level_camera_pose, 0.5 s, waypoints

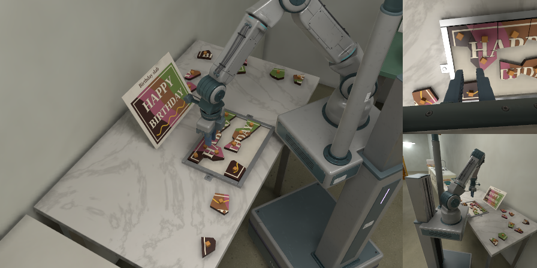R 26 1007 914, 0 100 1, 49 -1 87, 19. Base. Camera 1124, 0 73 68, 100 0 0
R506752478500600501549499587019 B500500500

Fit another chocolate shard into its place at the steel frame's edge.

R502755426500600500524500597019
